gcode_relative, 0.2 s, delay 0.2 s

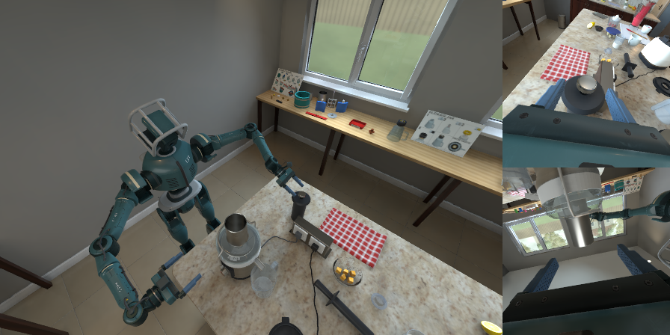R 567 -260 342, 0 100 0, -100 0 -1, 110. L 625 408 249, 89 6 -46, 7 -100 0, 76. Base. Camera 973 -314 1161, -51 51 -69, 73 68 -3

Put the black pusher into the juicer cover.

T2 G91 G1 X15.0 Y0.8 Z-7.4
